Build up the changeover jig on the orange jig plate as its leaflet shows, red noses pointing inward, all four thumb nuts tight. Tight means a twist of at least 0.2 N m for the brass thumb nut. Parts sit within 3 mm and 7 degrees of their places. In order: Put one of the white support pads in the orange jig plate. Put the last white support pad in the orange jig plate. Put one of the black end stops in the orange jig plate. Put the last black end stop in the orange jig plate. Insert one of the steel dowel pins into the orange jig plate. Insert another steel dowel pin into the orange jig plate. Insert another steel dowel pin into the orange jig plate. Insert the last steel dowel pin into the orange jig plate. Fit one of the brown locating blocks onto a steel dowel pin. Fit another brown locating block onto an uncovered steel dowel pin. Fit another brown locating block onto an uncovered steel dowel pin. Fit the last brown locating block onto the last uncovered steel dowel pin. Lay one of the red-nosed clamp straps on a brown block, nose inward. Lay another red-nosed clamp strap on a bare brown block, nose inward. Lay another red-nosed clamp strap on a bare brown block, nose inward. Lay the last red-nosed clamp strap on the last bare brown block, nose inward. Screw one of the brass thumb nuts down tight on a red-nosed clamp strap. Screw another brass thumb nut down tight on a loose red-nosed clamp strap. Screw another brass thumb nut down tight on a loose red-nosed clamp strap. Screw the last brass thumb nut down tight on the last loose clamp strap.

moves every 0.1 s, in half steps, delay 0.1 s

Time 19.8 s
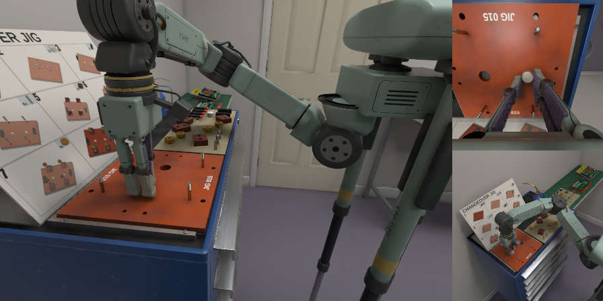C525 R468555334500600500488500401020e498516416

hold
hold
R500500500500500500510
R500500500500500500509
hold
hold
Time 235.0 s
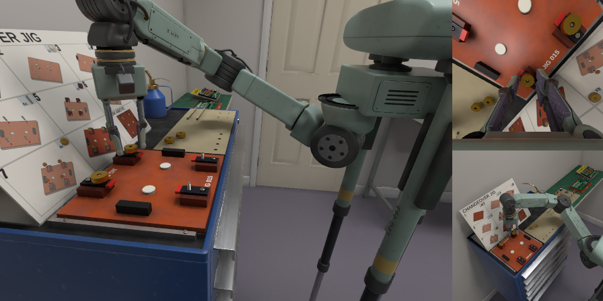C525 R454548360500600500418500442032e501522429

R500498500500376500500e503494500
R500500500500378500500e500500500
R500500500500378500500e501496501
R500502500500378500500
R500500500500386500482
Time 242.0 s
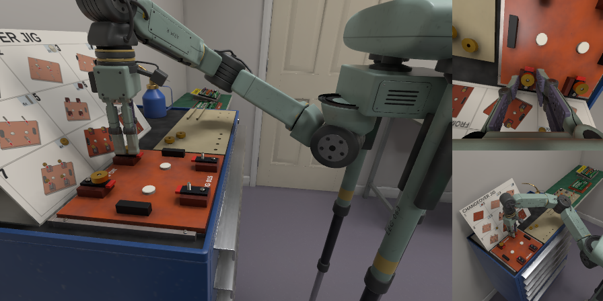C525 R453548360500600500529500404032e501522429

R500500500500430500500
R500502500500474500500
hold
hold
hold
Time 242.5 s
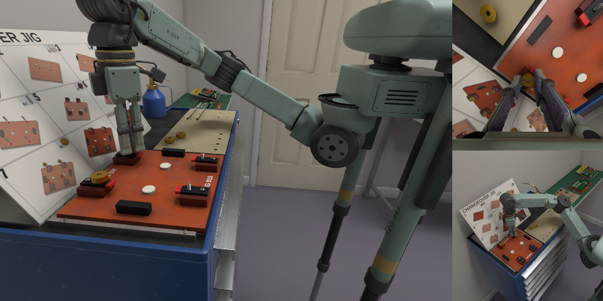C525 R453548360500600500557500418024e501522429

hold
hold
R501500499500508500500
R501500499500546500500
R501500499500588500500
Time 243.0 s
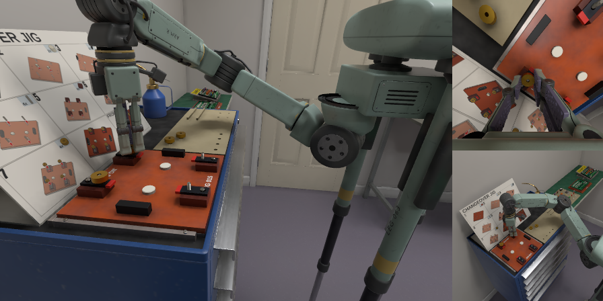C525 R453548360500600500545500411023e501521429

R501500499500610500500
R500500500500612500500e521462500
R500500500500616500500
R500500497500614500500e513478498
R500500497500612500500e506492500
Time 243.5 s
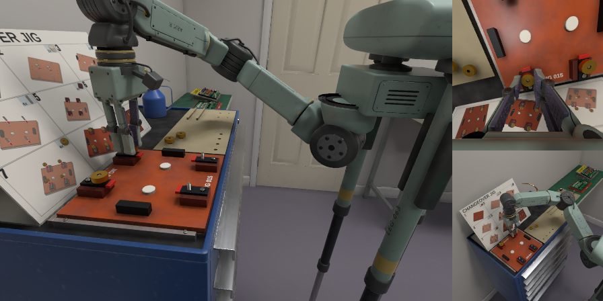C525 R454548361500600500456500410023e506514429

R499500499500614500500e501500501
R499500499500614500500e501496499
R499500499500614500500e500500500
R499500499500612500500e500500500
R499500499500612500500e496506499
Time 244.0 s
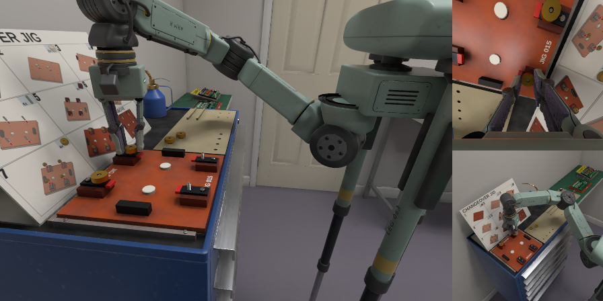C525 R454549360500600500400500504023e506513429

R499500499500612500500e501498499
R499500499500614500500e499502499
R499500499500614500500e503496500
R497500500500614500500e499502501
R497500500500612500500e503496500
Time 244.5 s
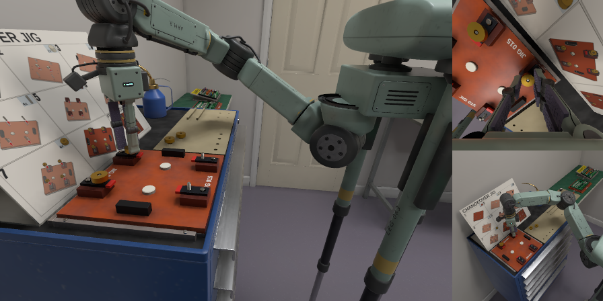C525 R454549360500600500444500583023e507512429

R497500500500614500500e500502500
R499500501500612500500e499502501
R499500501501616501500e497504500
R500500500501614501500e501498499
R499500501500614500500e500500500
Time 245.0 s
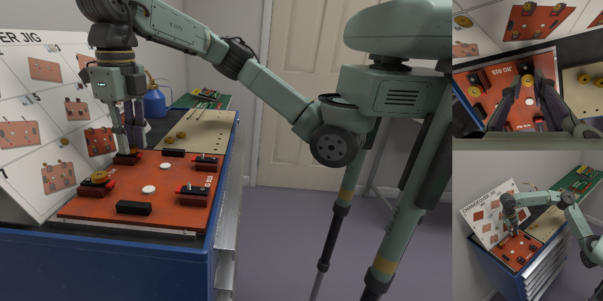C525 R453549360500600500553500585024e506513429

R500500500500614500500e503494500
R501500499500610500500e499500499
R501500499500570500500
hold
R500500497500508500500
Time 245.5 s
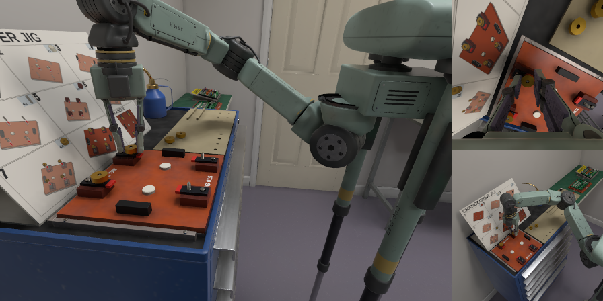C525 R453549361500600500595500531024e506513429

hold
hold
R500500497499524499500
R500500497499544499500
R499500499500552500500
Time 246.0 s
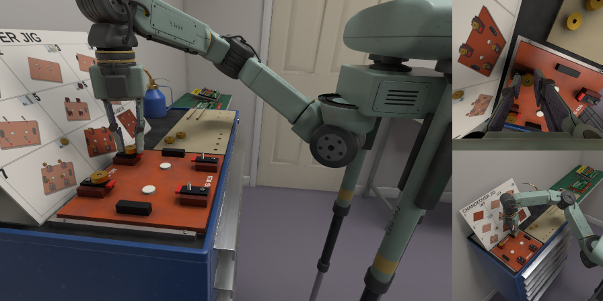C525 R453549360500600500598500520024e507512429

R500500500500546500500e508490500
R501500501500530500500
hold
R501500499500504500500
hold
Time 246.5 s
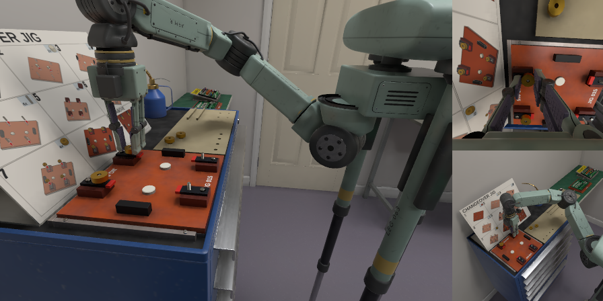C525 R453549360500600500600500493023e508510429

hold
R501500499500500500510
hold
hold
hold
R499500501
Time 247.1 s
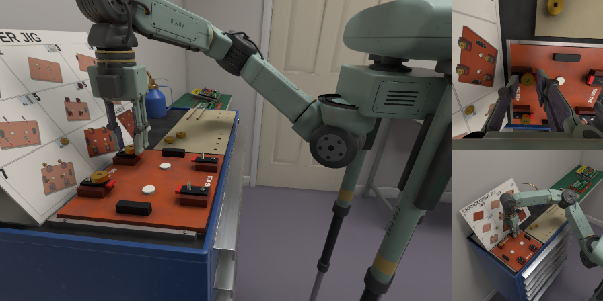C525 R454549360500600500600500493033e508509429

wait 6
R500502500
hold
hold
hold
R500494500
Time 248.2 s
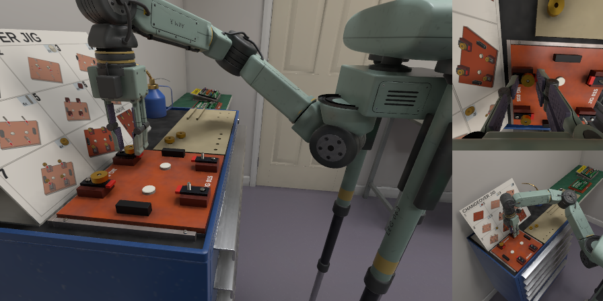C525 R453549360500600500600500493033e508510429

R500488500
R500480500
R500476500
R503476503500490500500
R505484507500478500500
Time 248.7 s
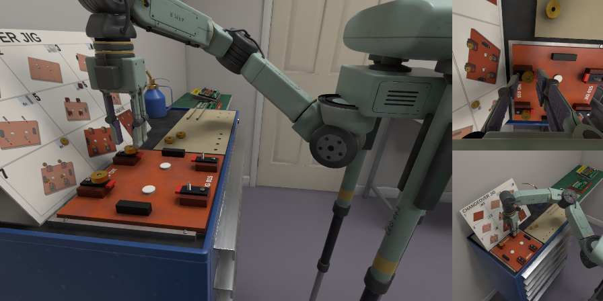C525 R453544360500600500600500494033e509508428

R505492515500460500500
R508498521500440500500
R511500526500422500500
R513502533500408500500e493538532
R515502537500402500500e493540532
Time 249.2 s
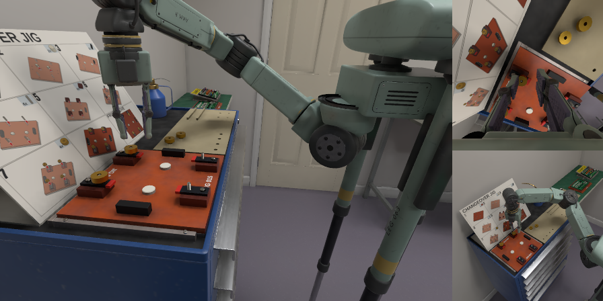C525 R456543366500600500590500545033e509511432

R516502536500398500500e496540529
R516500536500400500500e507524528
R515500535501400499500e517506526
R516500536503402500500e524494527
R516500536500402500500e524498527
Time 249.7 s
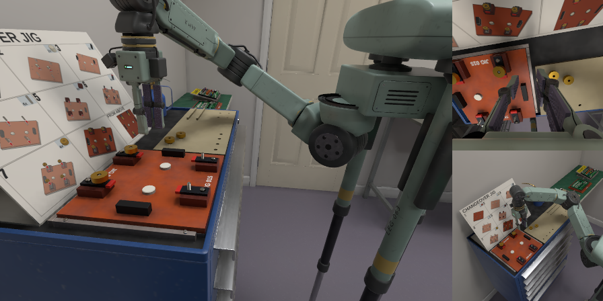C525 R460543375500600500517500598033e510519440

R516498536500402500500e526500528
R513502536500400500500e527498527
R516510536500398500500e523510528
R515520535501404499500e526508528
R513522530501414499500e523510526
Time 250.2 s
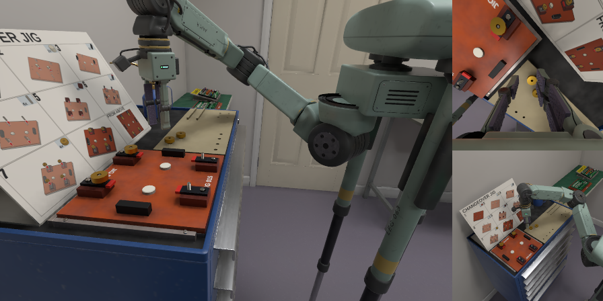C525 R464544385499600500432500573033e517520448

R510516522500430500500e525498520
R506512514500450500500e518498513
R503508508500468500500e507500507
R502506504500484500500e499508504
hold
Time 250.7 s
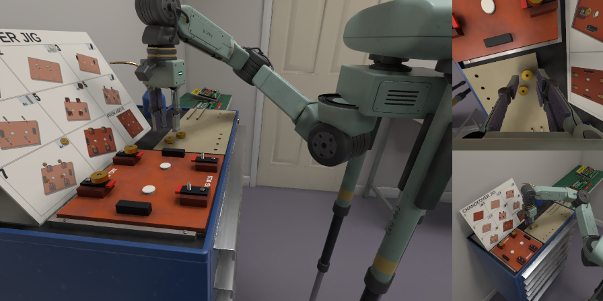C525 R466548389500600500405500532033e522520452

hold
hold
hold
R500512500
R501524501
R500528503
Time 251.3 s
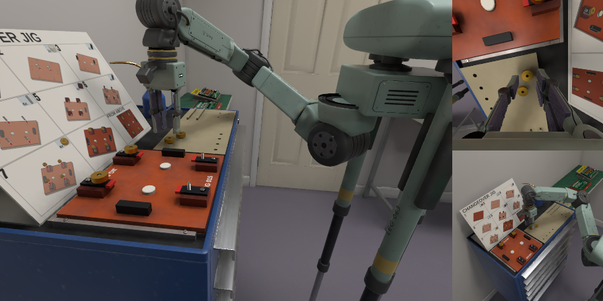C525 R467551390500600500405500531033e522522453

R500524500
R500518500
R500514500
R500508500
R500504500
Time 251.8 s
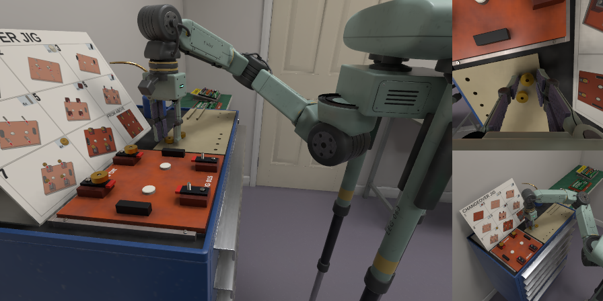C525 R467555390500600500405500531033e522524455

hold
R500500500500500500481
R500500500
hold
hold
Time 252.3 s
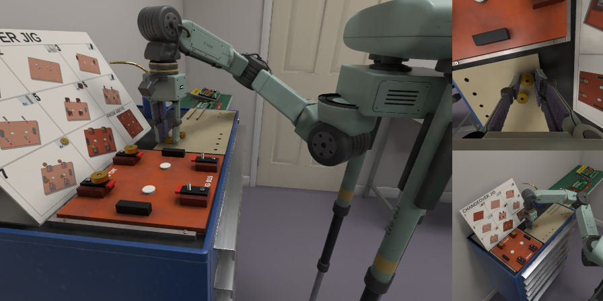C525 R467556390500600500405500531024e522525455

hold
hold
hold
hold
hold
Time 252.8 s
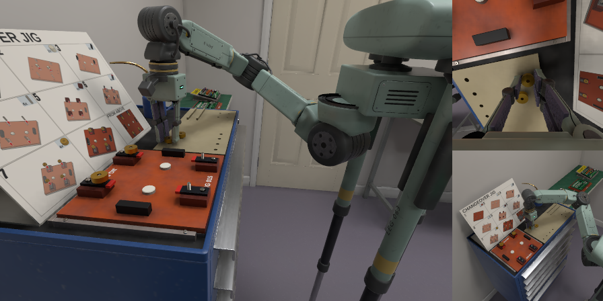C525 R467556390500600500405500531023e522525455

hold
R500492500
R500484500
R500468500
R500456500500498500500
R503448497500490500500
R507450493500478500500
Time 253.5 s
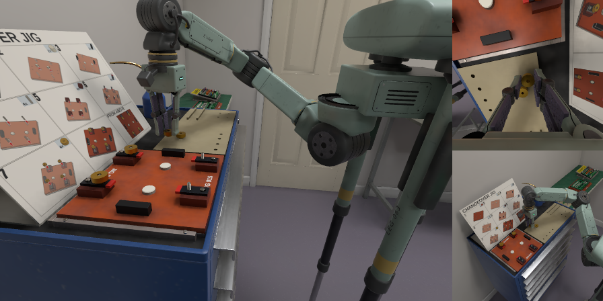C525 R467548390500600500404500530023e522520452

R512462484501460499500
R516476476501440499500e498482487
R522490469500422500500e497488489
R529496462500408500500e498488490
R530500460499404499500e485502490
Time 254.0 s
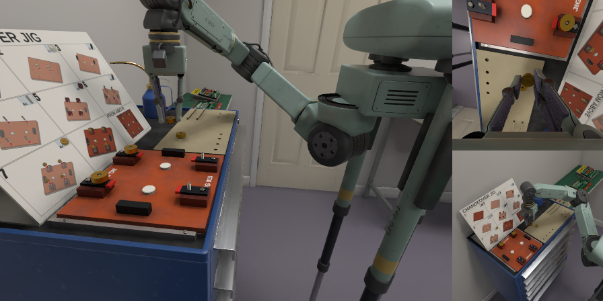C525 R471541384500600500403500477023e520517449

R530500460499402499500e485502490
R529500459500400500500e482506487
R529500459500402500500e485498484
R530500460500398500500e482500481
R530500460499400499500e485498484
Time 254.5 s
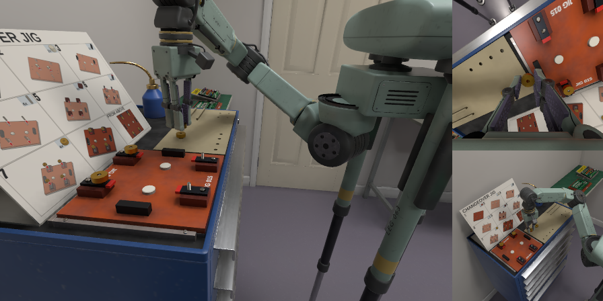C525 R479541373500600500458500409023e516517445

R530500460499400499500e482502481
R529500459500400500500e482498478
R530500460500402500500e477502477
R529500462500406500500e467516474
R525508466500414500500e475512477
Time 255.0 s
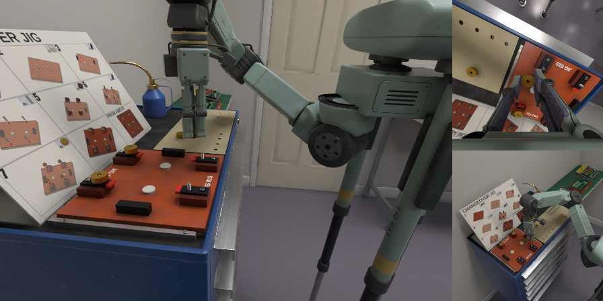C525 R486541363500600500539500408023e512517441

R518514473500428500500e486504485
R512512484499450499500e491506492
R506510490499470499500
R503506497500484500500
R501502499
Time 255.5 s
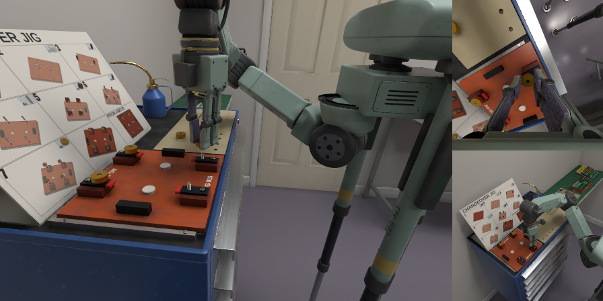C525 R491543357500600500583500444023e507521437

hold
hold
hold
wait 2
R499504501
R500510500
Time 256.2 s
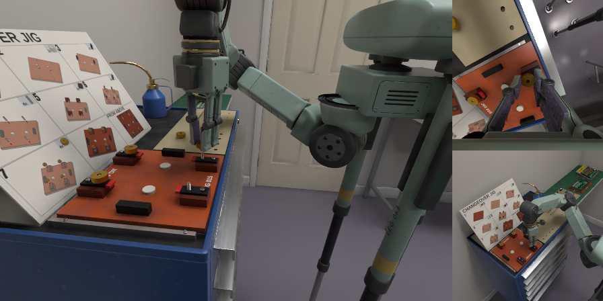C525 R491544356500600500584500446023e507521437

R500512500
R500510500
R500508500
R500508500
R500508500
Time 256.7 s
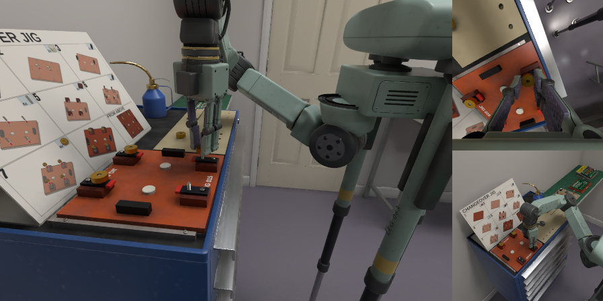C525 R491546356500600500584500446023e506522437

R500506500
R500506500
R500506500
hold
hold
R499502501500550500500
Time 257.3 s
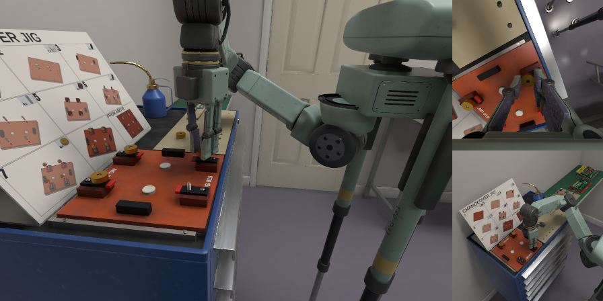C525 R491548356500600500584500446023e506523438

R499502501500600500500e543444515
R499502501500620500500
R499502501500624500500e543446506
R499502501500624500500e516480501
R499502501500622500500e500500500
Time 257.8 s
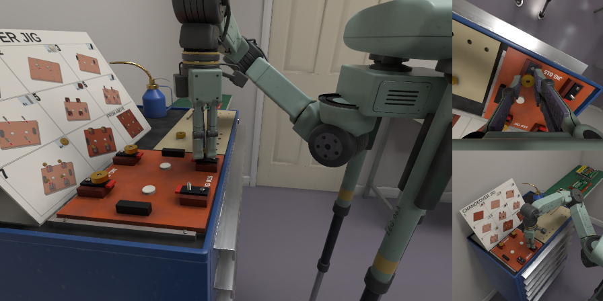C525 R491548356500600500510500400023e515512440

R499502501500624500500e499502499
R499502501500624500500e501498499
R497502500500624500500e503496500
R497502500500624500500e501498501
R497502500500622500500e500500500
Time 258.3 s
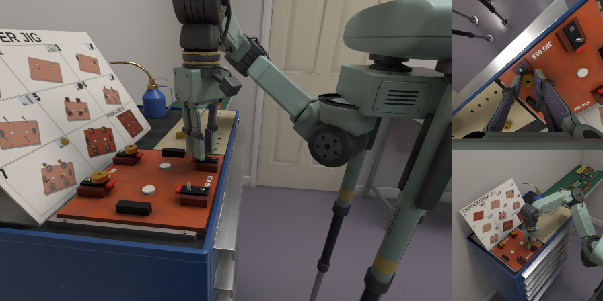C525 R491548356500600500414500448023e516511440

R497502503500622500500e499502501
R497502503500622500500e499502501
R497502503500624500500e500502500
R497502503500626500500e500502500
R497502503500626500500e503498500
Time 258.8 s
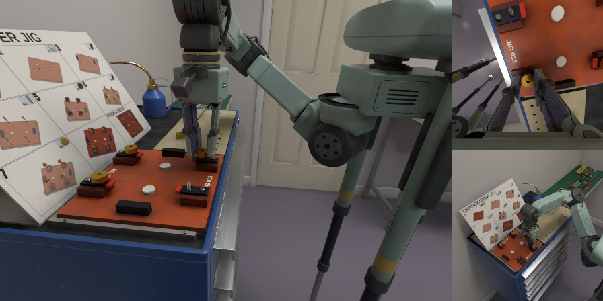C525 R491548356500600500416500554023e516511440

R497502503501624499500e503496500
R497500503501624499500e503496500
R497500503500622500500e501500501
R499500504500622500500e499502501
R499500504500626500500e499502501
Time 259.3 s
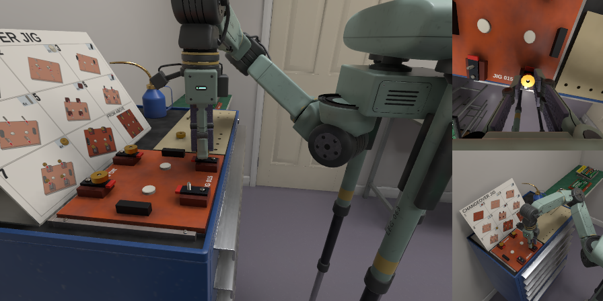C525 R491548356500600500501500600023e516511440

R499500504500624500500e500500500
R500500503500624500500e503500500
R500500503500616500500e507492501
R500500503500576500500
hold
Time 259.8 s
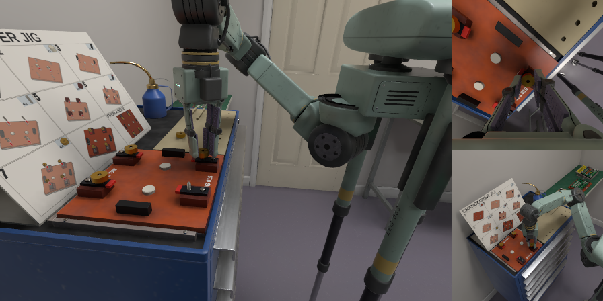C525 R491548356500600500593500537023e517509440

hold
hold
R500500503500500500510
R500500503500492500509
R500500503500450500500e473534497
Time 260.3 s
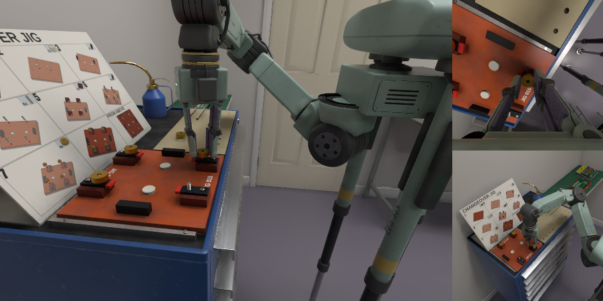C525 R491548356500600500594500533026e517509440

R500500500500406500500
R499502499500384500500
R499500499501380501500e467540489
R501500499501378501500e487514494
R501500499500382500500e500498500
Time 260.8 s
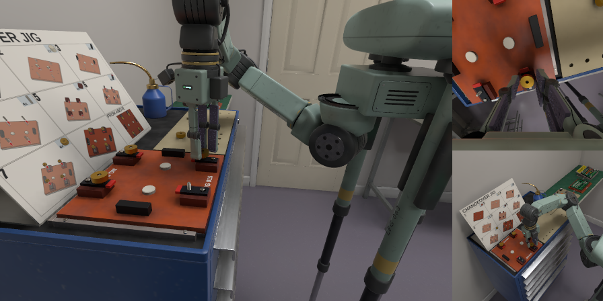C525 R491548357500600500532500595032e508521439

R500500500500378500500e496506499
R500500500500376500500e494508498
R500500500500378500500e499502499
R500500500500378500500e503496500
R500500500500380500500e504494501
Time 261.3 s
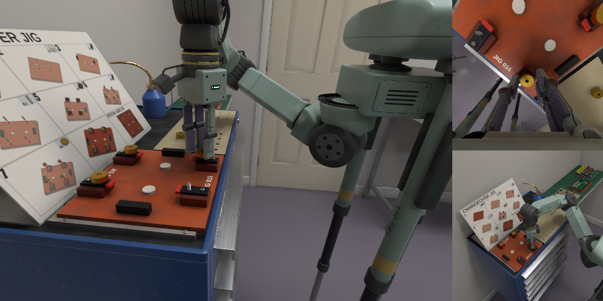C525 R491548356500600500428500570032e507522438

R500500500500378500500e503496500
R500500500500378500500e501498501
R500500500500378500500e500500500
R500500500500380500500e496504499
R500500500500378500500e496506499
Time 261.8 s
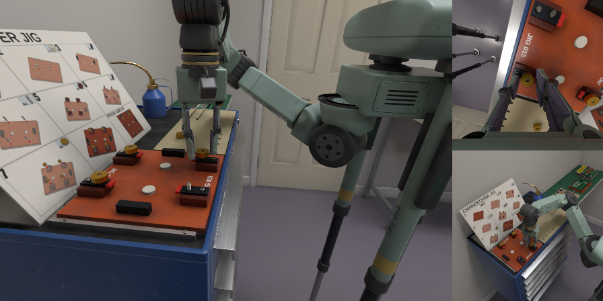C525 R491548356500600500406500466032e508521438

R500500500500378500500e500500500
R500500500500378500500e504496501
R500500500500378500500e501498501
R500500500500380500500e500500500
R500500500500380500500e500500500
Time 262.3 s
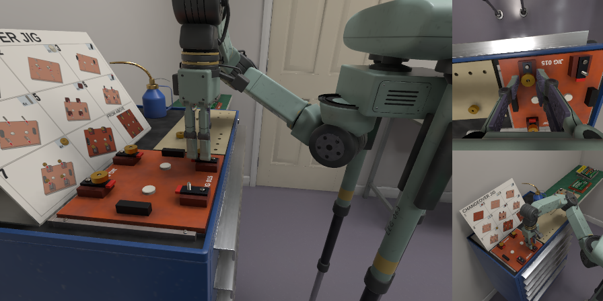C525 R491548356500600500502500400032e508521438

R500500500500380500500e500500500
R500500500500378500500e497504500
R500500500500386500482e488516495
R500500500500428500500
R500500500500474500500
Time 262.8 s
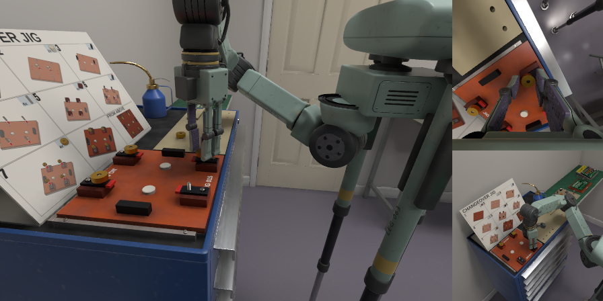C525 R491548356500600500583500445026e506524438

R500500500
hold
hold
hold
hold
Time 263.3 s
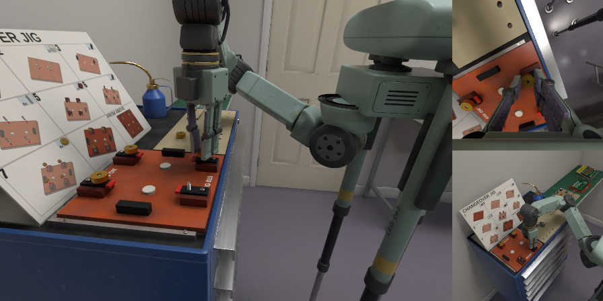C525 R491548356500600500585500447023e505524437

R500500500500508500500
R500500500500550500500e523468510
R500500500501596501500
R500500500501618501500
R500500500500624500500e542448508
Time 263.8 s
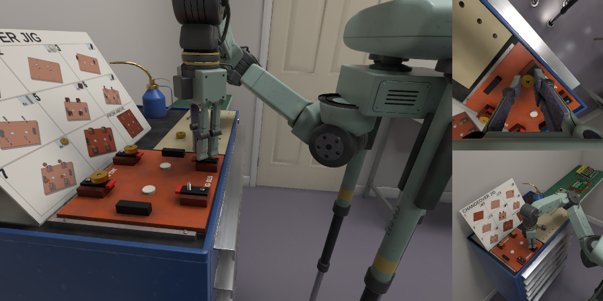C525 R491548356500600500542500409023e512515440

R500500500500624500500e524470503
R497500500500622500500e508488500
R497500500500622500500e503496500
R497500500501622501500e501496499
R497500500501622501500e501498499
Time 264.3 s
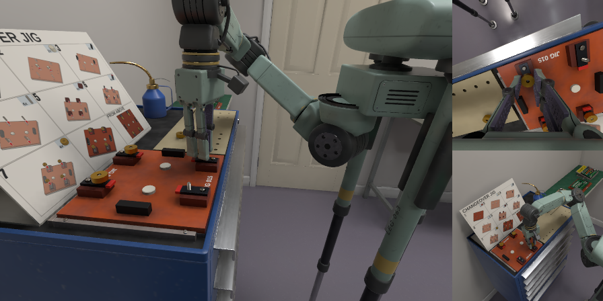C525 R491548356500600500437500423023e516511440

R499500501500624500500e499502499
R499500501500622500500e499502499
R499500501501622499500e499500499
R499498501501620499500e500498497
R499498501500622500500e501496499
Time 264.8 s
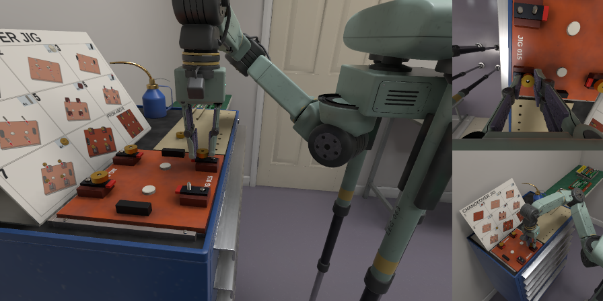C525 R491548356500600500403500524023e516511440

R499498501500622500500e496504499
R499498501501620499500e494504498
R499498501501620499500e499500499
R500498503500622500500e500500500
R500498503500622500500e500500500
